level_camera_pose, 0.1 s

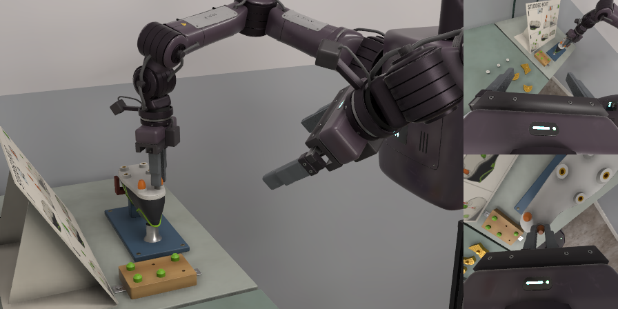R -154 504 1296, 0 100 1, 28 -1 96, 16. L 79 279 816, -60 55 59, 47 -36 81, 110. Base. Camera 656, 0 33 94, 100 1 0
R461626574500600501528499596016 L520570454440555559547464581110 B500500500

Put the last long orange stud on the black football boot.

R461626574499600500532500595000
